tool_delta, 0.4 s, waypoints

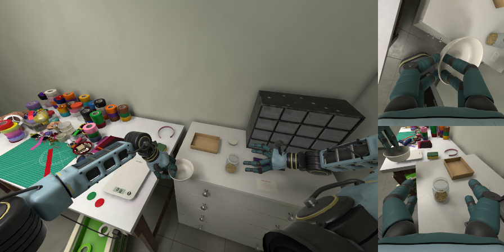R 271 502 412, -78 41 47, 51 0 86, 101, tips 19 -58 131, 19 59 131, -19 59 131, -19 -59 131. L -79 535 358, 40 91 10, 89 -41 21, 0, tips 18 8 130, 19 -7 130, -19 -7 130, -19 8 131. Camera 643, 0 62 78, 100 0 0

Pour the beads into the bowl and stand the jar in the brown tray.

R471500541499500500487t500507500i500493500m500493500r500508500 L500500500t500481489i499527482m500528481r499471480
